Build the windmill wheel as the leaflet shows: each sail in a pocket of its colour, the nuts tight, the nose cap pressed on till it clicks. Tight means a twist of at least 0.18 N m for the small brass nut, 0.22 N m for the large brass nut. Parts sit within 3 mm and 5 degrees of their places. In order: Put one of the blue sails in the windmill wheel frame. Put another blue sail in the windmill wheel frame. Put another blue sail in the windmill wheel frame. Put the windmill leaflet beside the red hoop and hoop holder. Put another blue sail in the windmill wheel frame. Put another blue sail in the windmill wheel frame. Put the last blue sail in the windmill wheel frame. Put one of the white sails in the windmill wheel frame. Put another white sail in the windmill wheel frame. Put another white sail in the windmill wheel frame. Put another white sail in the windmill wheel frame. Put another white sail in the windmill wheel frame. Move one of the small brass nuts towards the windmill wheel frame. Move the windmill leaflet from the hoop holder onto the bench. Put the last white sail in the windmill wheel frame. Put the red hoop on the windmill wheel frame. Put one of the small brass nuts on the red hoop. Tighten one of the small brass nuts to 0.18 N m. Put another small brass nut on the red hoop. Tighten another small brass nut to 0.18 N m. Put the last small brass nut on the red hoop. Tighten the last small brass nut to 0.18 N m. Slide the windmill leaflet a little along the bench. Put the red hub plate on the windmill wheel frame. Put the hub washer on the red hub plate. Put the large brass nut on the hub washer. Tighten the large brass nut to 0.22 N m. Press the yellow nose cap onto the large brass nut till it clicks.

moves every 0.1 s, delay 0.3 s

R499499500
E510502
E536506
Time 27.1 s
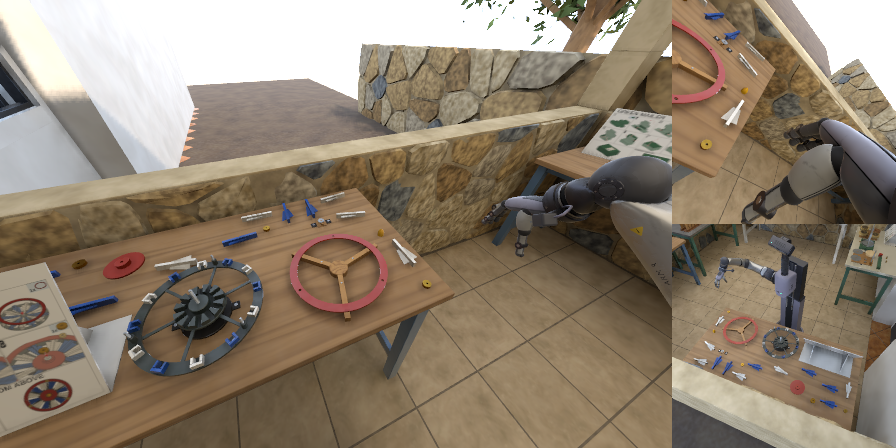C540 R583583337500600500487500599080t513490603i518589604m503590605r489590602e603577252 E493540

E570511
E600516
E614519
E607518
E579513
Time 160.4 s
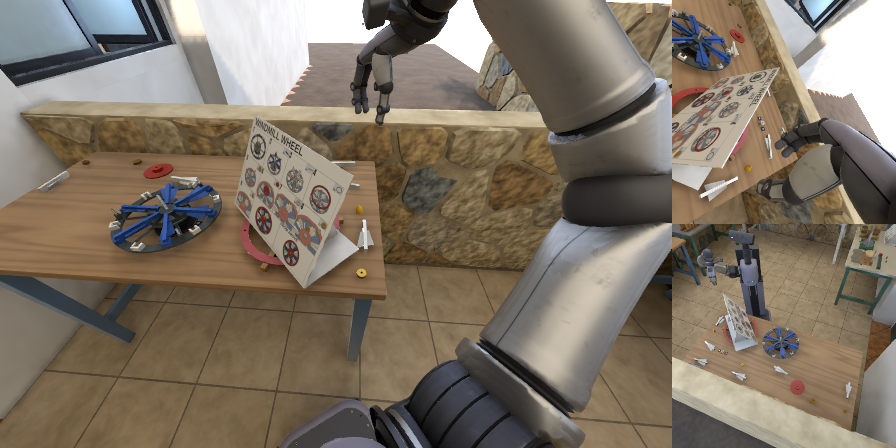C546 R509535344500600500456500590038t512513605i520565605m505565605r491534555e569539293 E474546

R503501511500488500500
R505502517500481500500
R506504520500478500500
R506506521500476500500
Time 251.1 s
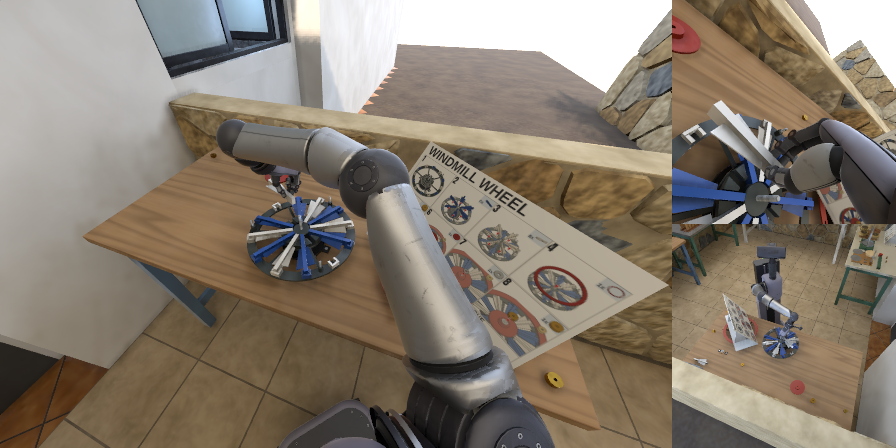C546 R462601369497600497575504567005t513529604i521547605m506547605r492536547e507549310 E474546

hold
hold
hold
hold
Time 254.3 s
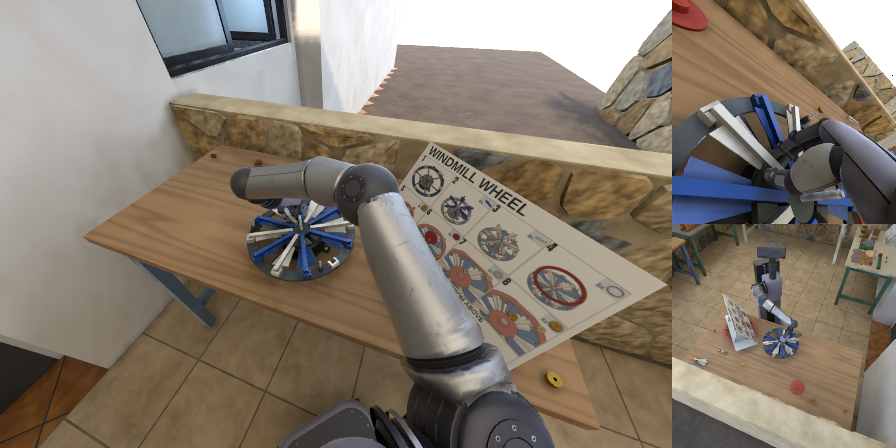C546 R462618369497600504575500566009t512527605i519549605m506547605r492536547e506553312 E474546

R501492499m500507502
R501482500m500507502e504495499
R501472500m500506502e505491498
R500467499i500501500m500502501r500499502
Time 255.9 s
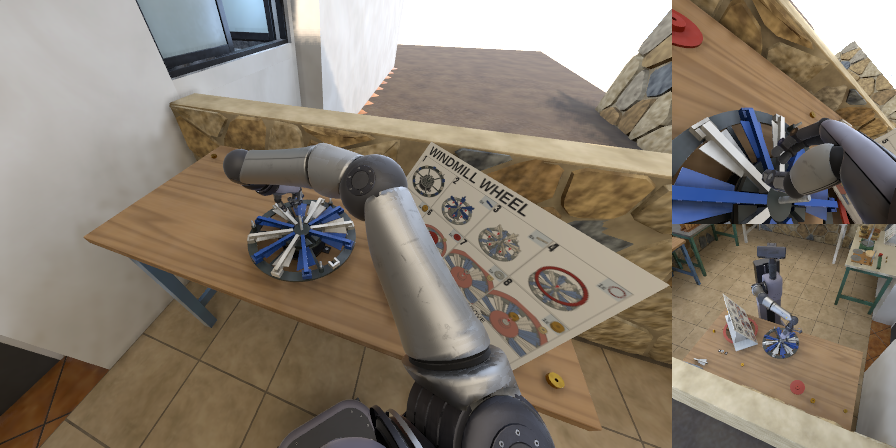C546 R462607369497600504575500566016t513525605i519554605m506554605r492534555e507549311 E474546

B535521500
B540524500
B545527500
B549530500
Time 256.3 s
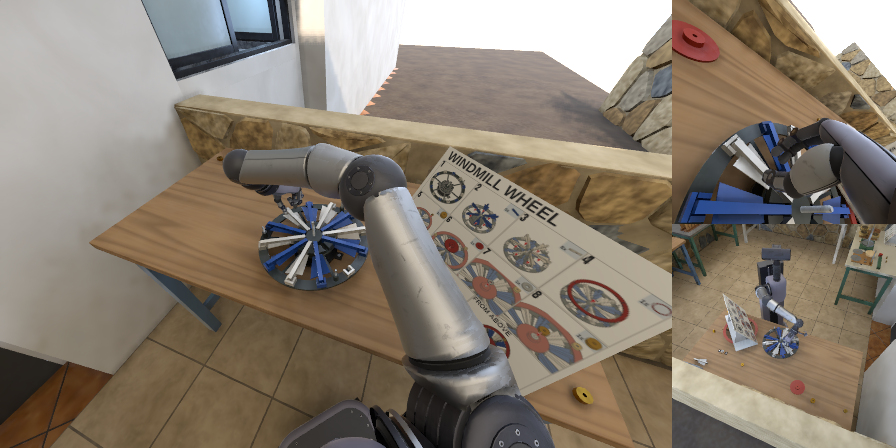C546 R462607369497600503575500566016t513525605i519554605m506554605r492534555e507549311 E474546

B553533500
B556535500
B560537500
B562538500
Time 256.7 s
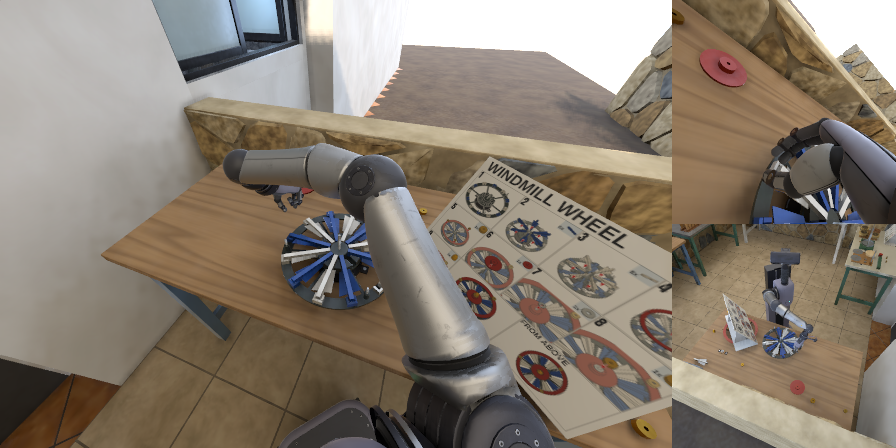C546 R462608369497600503575500566016t513525605i519554605m506554605r492534555e510549309 E474546

B564539500
B564539500
B565540500
B565540499
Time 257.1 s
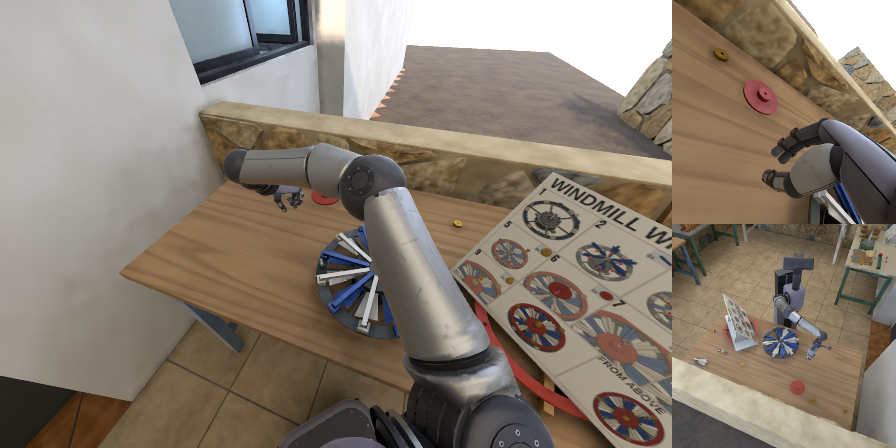C546 R462608369497600503575500566016t513525605i519554605m506554605r492534555e508549311 E474546

B565540499
B564539500
B562538500
B560536500
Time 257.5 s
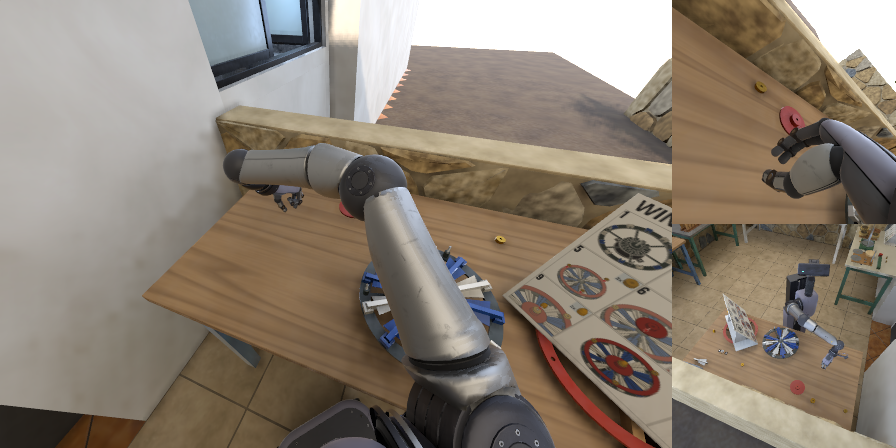C546 R462608369497600503575500566016t513525605i519554605m506554605r492534555e511549309 E474546

B557534500
B553533500
B549531500
B545528500
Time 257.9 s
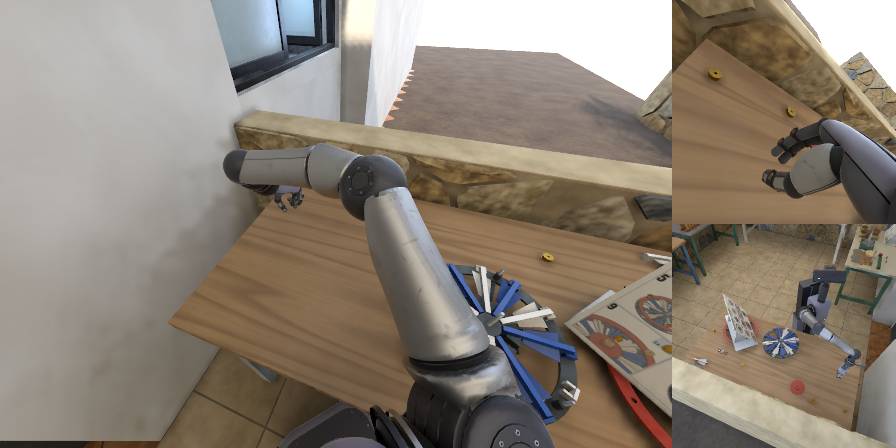C546 R462608369497600503575500566016t513525605i519554605m506554605r492534555e508549310 E474546

B540524500
B535521500
B529518500
B524515500
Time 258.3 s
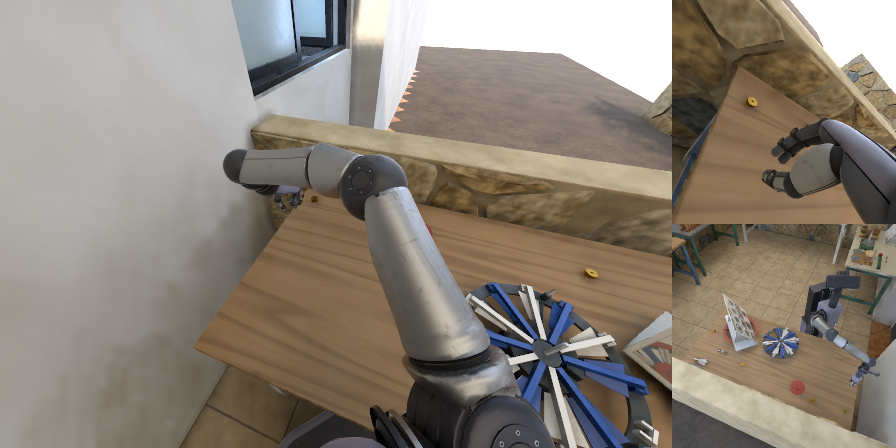C546 R462608369497600503575500566016t513525605i519554605m506554605r492534555e509548310 E474546

B518511500
B512507500
hold
hold
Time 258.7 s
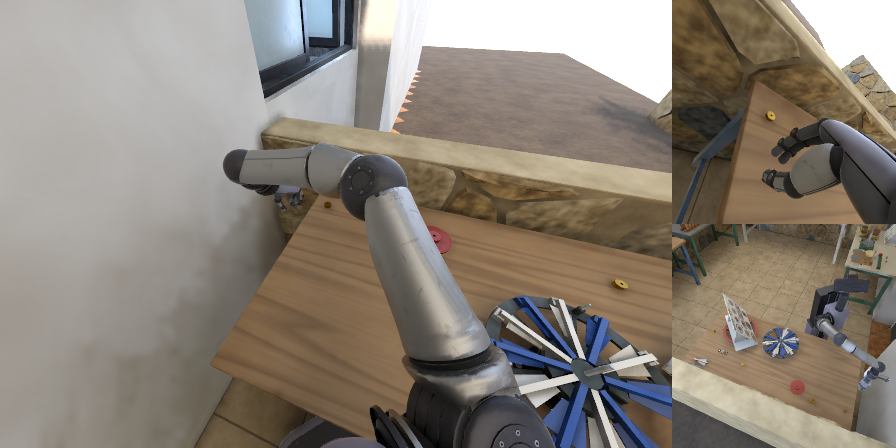C546 R462608369497600503575500566016t513525605i519554605m506554605r492534555e508548310 E474546

hold
hold
hold
hold
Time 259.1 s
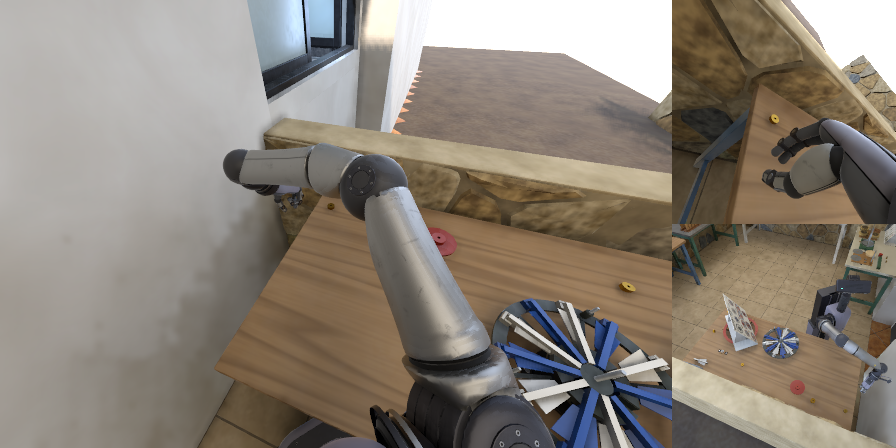C546 R462607369497600504575500566016t513525605i519554605m506554605r492534555e508548311 E474546

hold
hold
R511499511500497500500t500493500i500507500m500506500
R524499525499494499500t500485500i500515500m500515500
R537499539499491499500t500485500i500515500
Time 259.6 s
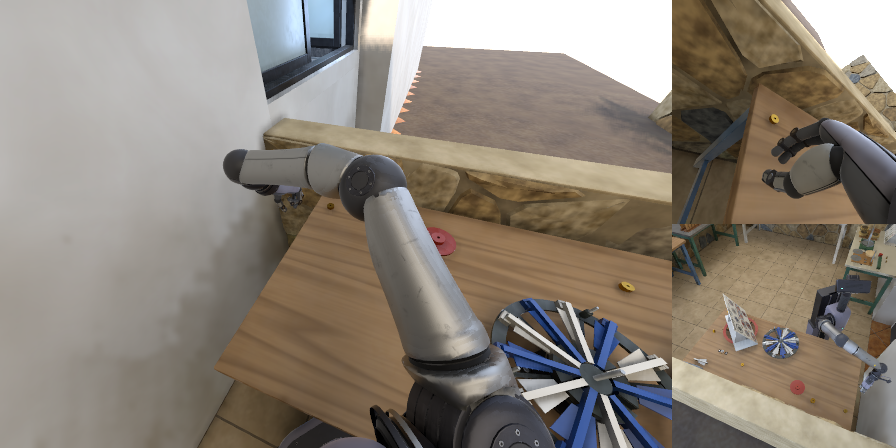C546 R462608369497600503575500566016t513525605i519554605m506554605r492534555e508549311 E474546

R543501545499490499500t500490500
R546504548499489499500e524513511
R546508548499489498500e521520512
R543517545499490498500
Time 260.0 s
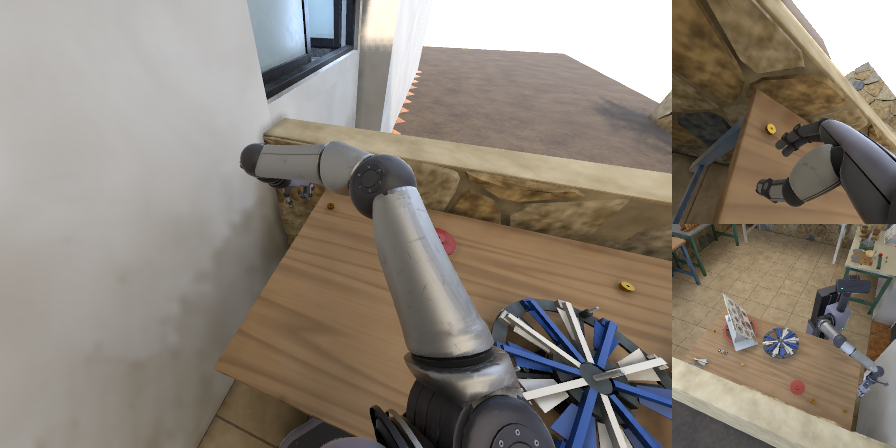C546 R469608378497600502570500571043t513511605i520568606m506568605r492534555e511549312 E474546

R537525539500491498500
R527533527500494499500
R516534516501496499500
R507525507501498500500
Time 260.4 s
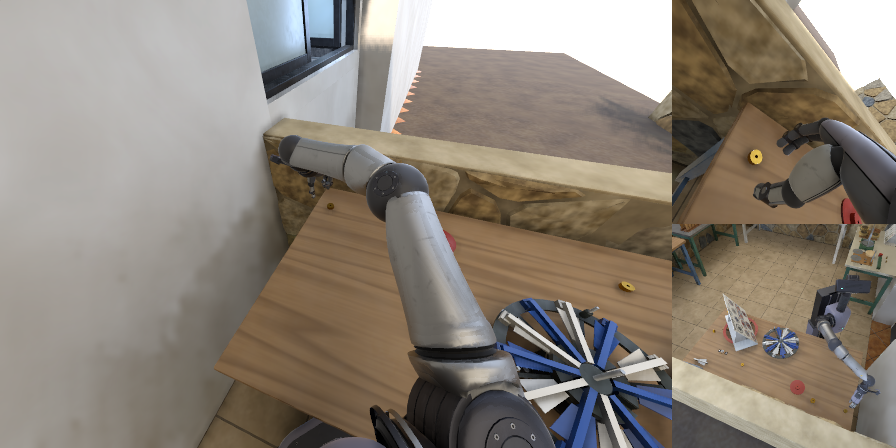C546 R486613395499600500560501580048t513509605i520570605m506569605r492534555e519557317 E474546

R502513502
hold
hold
hold
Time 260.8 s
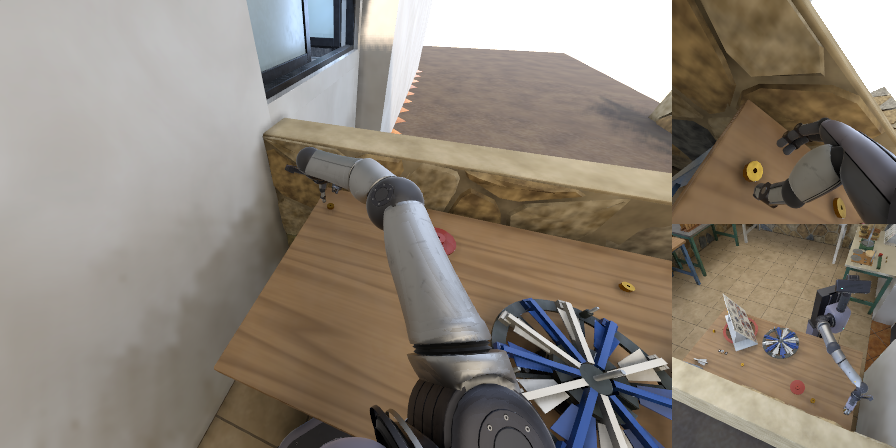C546 R490622399500600500557500582048t513509605i520570605m506569605r492534555e519562318 E474546

R500511498t500505500i500496500m500496500
R501522498t500506500i500495500m500495500
R501529498m500495500
R500528498t500505500i500495500m500495500
R500518499t500504500i500495500m500495500
